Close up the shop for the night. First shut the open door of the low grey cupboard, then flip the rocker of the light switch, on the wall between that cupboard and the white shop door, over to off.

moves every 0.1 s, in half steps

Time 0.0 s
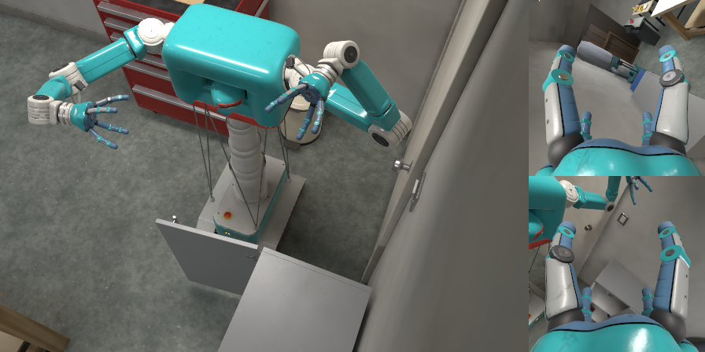C561 R389769450599513489487520403126t500427623i572500623m500572623r428500623e328801516 L506738427440516422427527562126t500573623i573500623m500427623r427500623e577788453

R501498502 L501498502t500499500i499500500m500501500r501500500
L490508500502502499500t500491500i491500500m500509500r509500500
L474526498507504496500t500488500i488500500m500512500r512500500
L456550496511504490500t500489500i489500500m500511500r511500500
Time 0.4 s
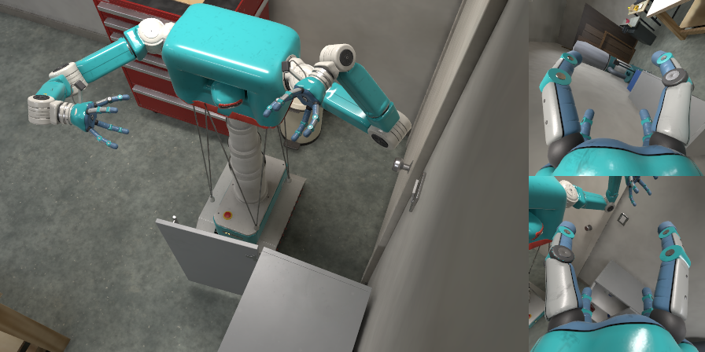C561 R390769450598513489487521403126t500427623i572500623m500572623r428500623e328801516 L502742426439521424428526565112t500563623i563500624m500437624r437500624e577789452

L444570495515506487500t500492500i489500500m500511500r511500500
L439580496520508486500t500494500i489500500m500511500r511500500
L439584498520510486500t500495500i489500500m500511500r511500500
L441584498520510486500t500495500i489500500m500511500r511500500e475518474
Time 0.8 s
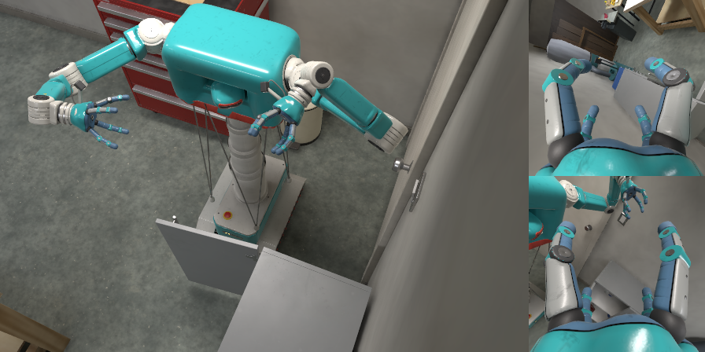C561 R390770450598513489487521403126t500427623i572500623m500572623r428500623e328801516 L490759425438535430434525571093t500555624i551500623m500449623r449500623e574790450

L442586501522508487500t500494500i489500500m500511500r511500500e469522468
L442586501521508489500t500492500i489500500m500511500r511500500
L442586503519508488500t500491500i488500500m500512500r512500500
L443586505517508488500t500491500i488500500m500512500r512500500
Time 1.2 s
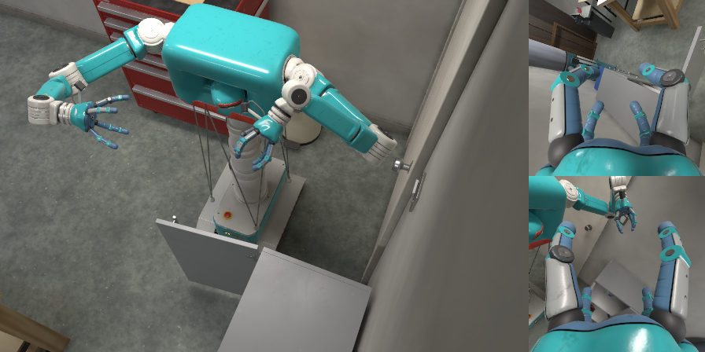C561 R390770450598513489487521403126t500427623i572500623m500572623r428500623e328801516 L475781424438553442442518579068t500545624i537500624m500463624r463500624e566795443

R500496502 L443586507517508488500t500491500i487500500m500513500r513500500
L445588508515508487500t500488500i487500500m500513500r513500500
L446588510513508489500t500487500i488500500m500512500r512500500
L450590513511506488500t500487499i493500499m500507499r507500499
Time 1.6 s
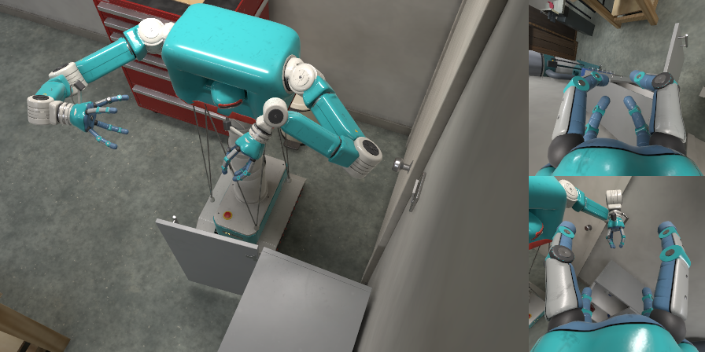C561 R389769450598513489487521403126t500427623i572500623m500572623r428500623e328801516 L463802426441565452448514584039t500530624i523500624m500477624r478500624e557802437

L451590515511506488500t500487499i496500499m500504499r504500499
L455592518509508488500t500493498i488500496m500512496r512500496
L459592519509508490500t500497500i499500500m500501500r501500500
L464594520508506492500t500496499i494500498m500506498r506500498
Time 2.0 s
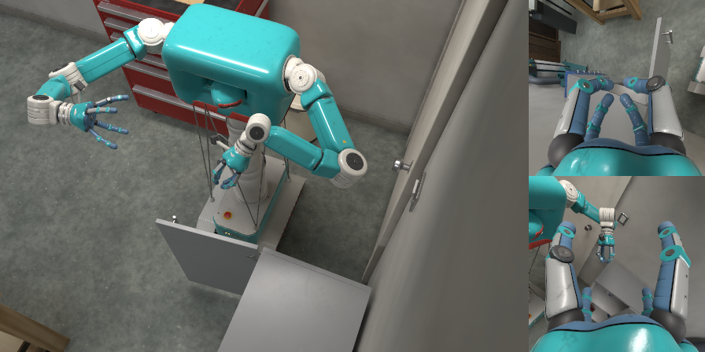C561 R389769450598513489487521403126t500427623i572500623m500572623r428500623e328801516 L453823429445573460453513588024t500521622i516500622m500484622r484500622e547812434

L468596523508506492500t500488495i486500492m500514492r514500492
L472596524508506494500t500499500i499500500m500501500r501500500
L474596525508506494500t500503502i508500503m500492503r492500503
L478598526508508494500i511500505e483566519
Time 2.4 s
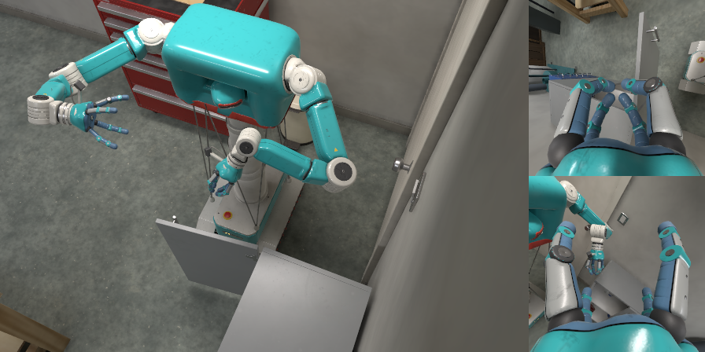C561 R389769450598514489487521403126t500427623i572500623m500572623r428500623e328801516 L447843434447578466458510590017t500518622i513500621m500487621r487500621e542824435

L480600526507508496500e491564522
L483600527507508496500e496558526
L484598525507510497500
L486600523507510497500
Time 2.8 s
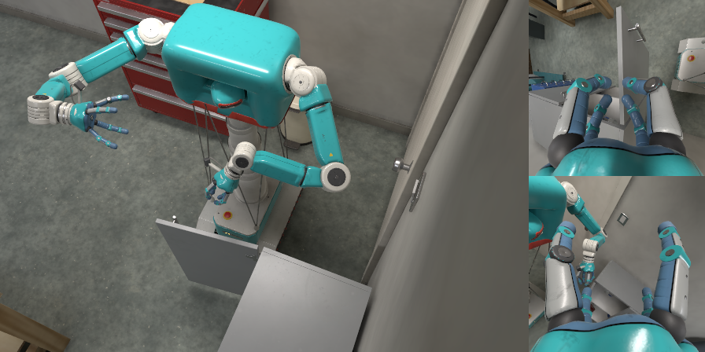C561 R389769450598513489487521403126t500427623i572500623m500572623r428500623e328801516 L443866439448582474464506593026t500520623i519500623m500481623r481500623e540838441

L487602522507508497500
L487602520507510497500
L488602516507510497500
L489602512507510497500
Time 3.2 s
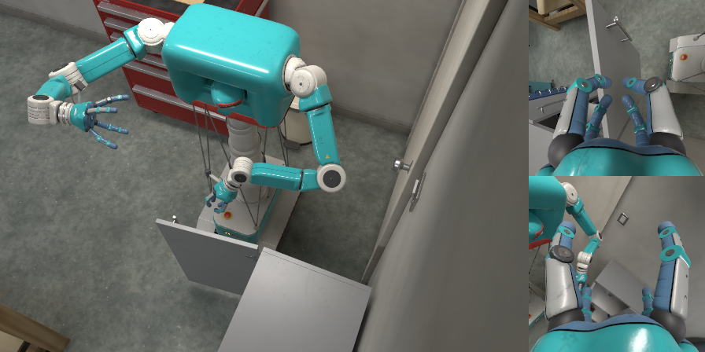C561 R389769450598513489487521403126t500427623i572500623m500572623r428500623e328801516 L439893443449584484472502596026t500520623i519500623m500480623r480500623e539847447

L492602508504512499500
L494596507502510499500
L495586503500508498500
L498570501500508500500
